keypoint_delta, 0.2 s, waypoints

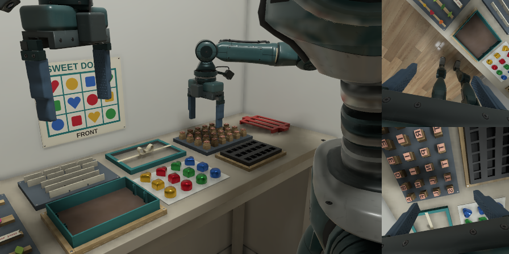R 41 293 952, -1 100 0, 66 1 -75, 109. L -156 103 431, 0 100 0, 34 0 94, 110. Base. Camera 398, 0 32 95, 100 1 0

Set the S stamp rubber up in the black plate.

R500507498526500470474500530 L500500500 B500500500
